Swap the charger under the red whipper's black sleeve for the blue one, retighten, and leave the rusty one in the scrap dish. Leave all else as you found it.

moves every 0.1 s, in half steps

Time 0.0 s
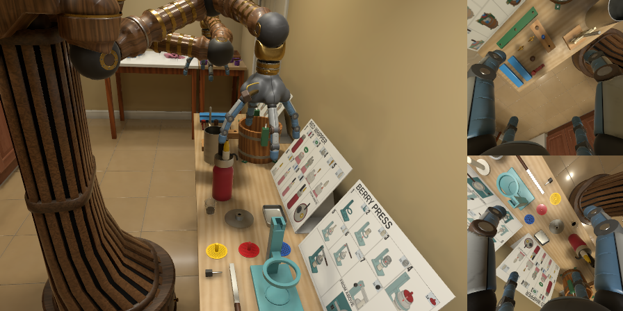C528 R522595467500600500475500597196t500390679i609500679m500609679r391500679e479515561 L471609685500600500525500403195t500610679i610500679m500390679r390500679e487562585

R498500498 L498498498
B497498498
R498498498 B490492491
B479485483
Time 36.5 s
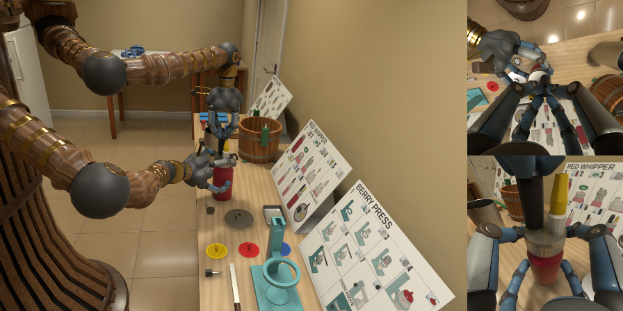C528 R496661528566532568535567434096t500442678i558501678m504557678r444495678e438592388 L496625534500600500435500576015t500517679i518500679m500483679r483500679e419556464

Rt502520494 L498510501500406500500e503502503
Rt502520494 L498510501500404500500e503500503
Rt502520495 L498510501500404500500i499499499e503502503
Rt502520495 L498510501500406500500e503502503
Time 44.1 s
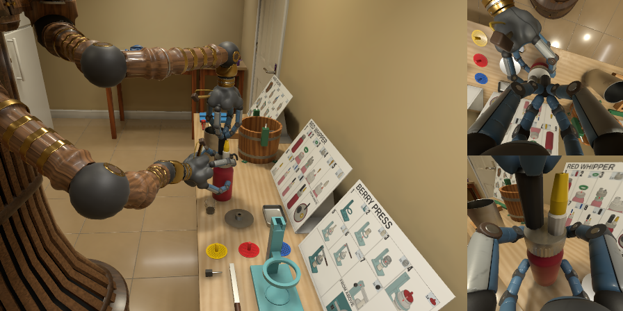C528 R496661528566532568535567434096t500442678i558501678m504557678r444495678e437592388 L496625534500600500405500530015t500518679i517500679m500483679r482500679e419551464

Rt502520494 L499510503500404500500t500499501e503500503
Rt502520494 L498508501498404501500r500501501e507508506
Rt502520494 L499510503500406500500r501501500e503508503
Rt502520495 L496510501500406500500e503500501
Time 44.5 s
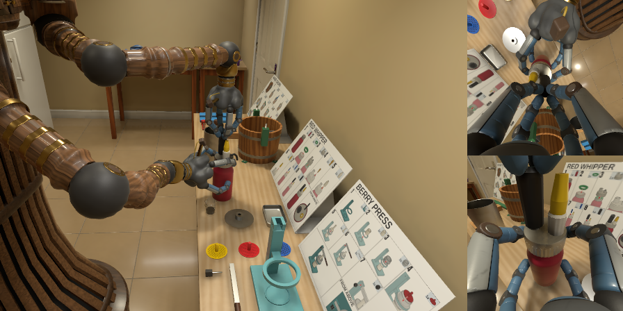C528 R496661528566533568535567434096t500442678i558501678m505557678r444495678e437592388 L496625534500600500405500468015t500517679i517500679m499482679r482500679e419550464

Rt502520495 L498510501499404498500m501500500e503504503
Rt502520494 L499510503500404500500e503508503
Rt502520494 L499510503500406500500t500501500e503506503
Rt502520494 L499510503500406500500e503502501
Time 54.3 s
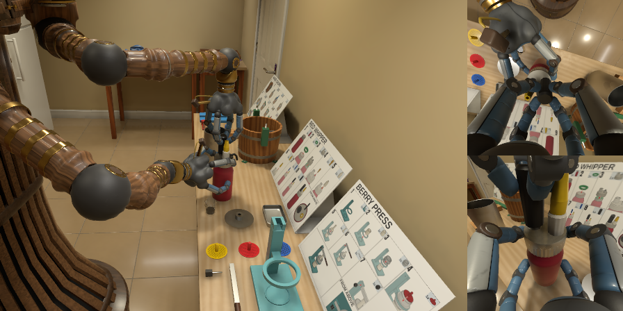C528 R496661528566532568535567434096t500442678i558501678m505557678r444494678e438592388 L496630534500600500407500538029t500524679i524500679m500476679r476500680e419550464

Rt502520494 L497500503499494498500t500495497i492500496m500508496r508500496
Rt502520494 L499500503500494500500t500491494i487500492m500514492r513500492
Rt502520494 L499498503500488500500t500490495i486500492m500514492r515500492
Rt502520494 L499494503500480500500t500492496i489500494m500512494r512500493
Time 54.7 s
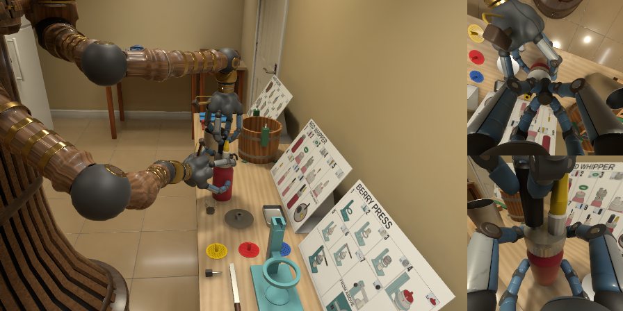C528 R496661528566532568535567434096t500441678i558501678m505557678r444494677e438592388 L496630534500600500405500532025t500523678i522500678m500478678r477500678e419550464

Rt502520495 L498490501500484500500m500511495r511500494
Rt502520495 L498486501t500491496i488500494m500512494r513500493
Rt502520494 L497490503t500493497i490500496m500510495r510500495
Rt502520494
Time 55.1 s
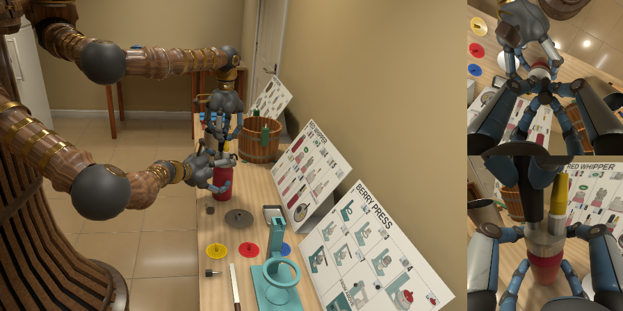C528 R496661528566532568535567434096t500442678i558501678m505557678r444494678e438592388 L496628534500600500403500525026t500523678i523500678m500478678r477500678e419549463

Rt502520494 Li490501495
Rt502520494 Lt500493496
Rt502520494 L498498501
Rt502520495 L498488501
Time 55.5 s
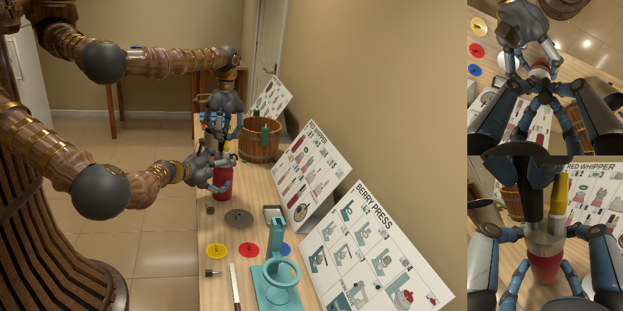C528 R496661528566532568535567434096t500442678i558501678m505557678r444494678e438592388 L496628534500600500403500525026t500523678i523500678m500478678r477500678e419549463

Rt502520495 L499476503
Rt502520494 L499462503e507478506
Rt502520494 L500452504e507466508
Rt502520494 L498438512
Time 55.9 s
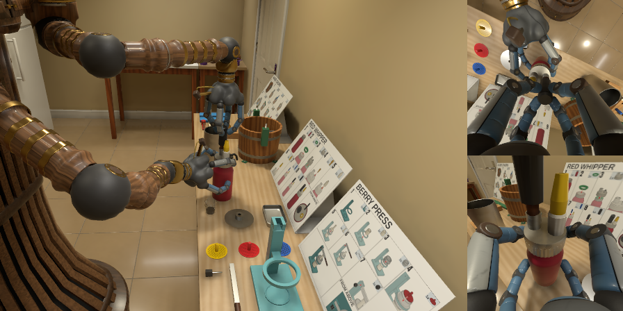C528 R496661528566532568535567434096t500441678i558501678m505557678r444494677e438592388 L496620534500600500403500525026t500523678i523500678m500478678r477500678e419544464

Rt502520494 L501428523
Rt502520494 L510448552t500492496i489500494m500511494r511500494
Rt502520495 L516484582t500491495i488500493m500513493r513500493e557494551
Rt502520495 L516520595t500492496i489501494m500512494r512500494e565506560
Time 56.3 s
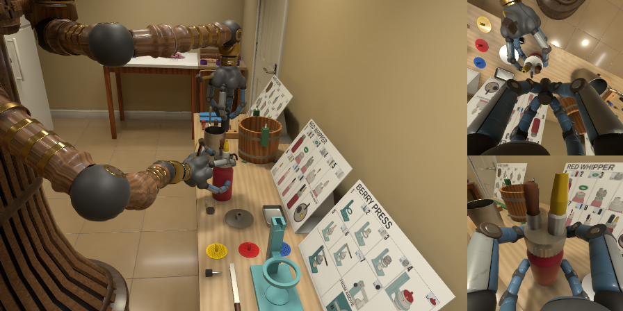C528 R496661528566532568535567435096t500442678i558501678m505557678r444494678e438593388 L498609544500600500403500525025t500523678i522500678m500478678r477500678e425539470

Rt502520494 L514544589t500493497i490501495m500510495r510500495e560520558
Rt502520494 L512564573500500500500t500492496i489501495m500511494r512500494
Rt502520494 L508576559t500490495i487500494m500513493r514500493
Rt502520494 L506586547t500489494i485500492m500514492r516500492
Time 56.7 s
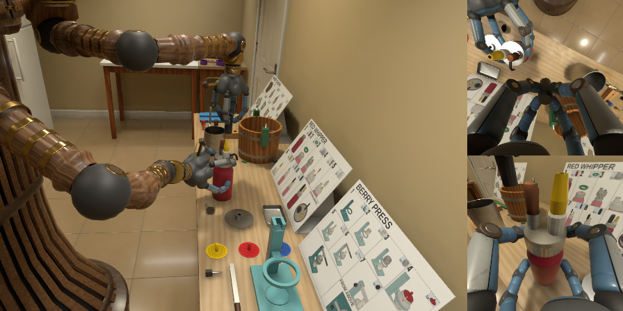C528 R496661528566533568535567434096t500442678i558501678m505557678r444494678e438592388 L501623561499600500403499525025t500523678i522500678m500478678r477500678e436546481

Rt502520495 L503592535e525550531
Rt502520495 L502594527e519548527
Rt502520494 L502596521e513556521
Rt502520494 L501598514e507560517
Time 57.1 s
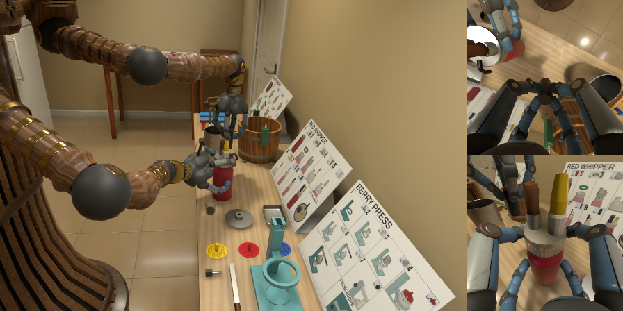C528 R496661528566532568535567434096t500442678i558501678m505557678r444494677e438592388 L503644567499600500403499525025t500523678i522500678m500478677r478500678e440557486

Rt502520494 L498598512e505564517
Rt502520494 L499594507e502558516
Rt502520495 L497590503e502552516
Rt502520495 L499576503e502542516
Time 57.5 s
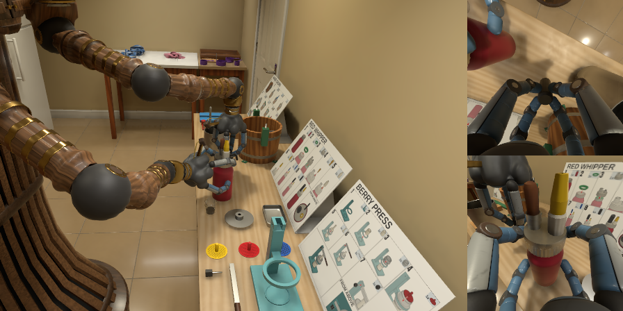C528 R496661528566532568535567434096t500442678i558501678m505557678r444494678e438592388 L503663569499600500403499525025t500523678i522500678m500478677r478500678e441569490

Rt502520494 L499558503
Rt502520494 L498542501
Rt502520494 L497532499
Rt502520494 L497518499t500491496i487501494m501512494r514500493
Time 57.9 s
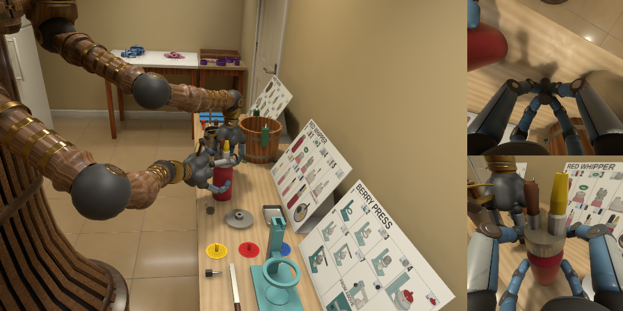C528 R496661528566532568535567434096t500442678i558501678m505557678r444494678e438592388 L503677569499600500403499525025t500523678i522500678m500478677r478500678e441575491

Rt502520495 Lt500493497i491502496m501509496r510500495
Rt502520495
Rt502520494 Li490501495m500509496
Rt502520494 L498500501t500493497i491501496m500508497r509500496
